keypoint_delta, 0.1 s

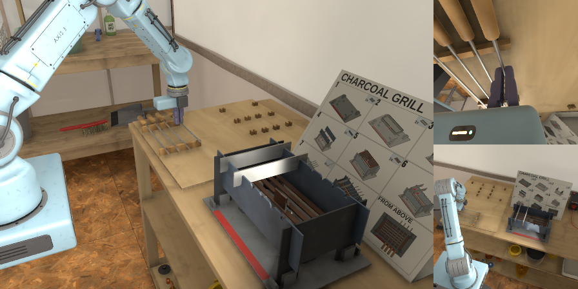R -121 467 1042, 0 100 0, 88 0 48, 3. Base. Camera 510, 0 47 88, 100 -1 0

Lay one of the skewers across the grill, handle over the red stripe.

R508469484504500502495500499 B500500500
